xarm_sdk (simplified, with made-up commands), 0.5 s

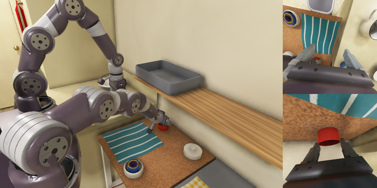R 673 117 842, 64 32 -69, -45 89 0, 67. L 416 199 1032, 0 0 -100, 0 100 0, 94. Base. Camera 99 -534 1473, 48 75 -46, 85 -53 0
right.set_servo_cartesian([673.4, 117.0, 841.7, -179.9, 46.0, -153.3])
right.set_gripper_position(610)
left.set_servo_cartesian([415.9, 199.2, 1031.6, -179.9, -0.1, 180.0])
left.set_gripper_position(850)
base.move(0.0, 0.0, 0.0)

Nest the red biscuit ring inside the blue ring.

right.set_servo_cartesian([647.8, 103.0, 872.0, -179.8, 46.0, -153.5])
right.set_gripper_position(581)
left.set_servo_cartesian([416.2, 199.3, 1031.5, -180.0, -0.1, 180.0])
base.move(0.1, 0.1, 0.0)
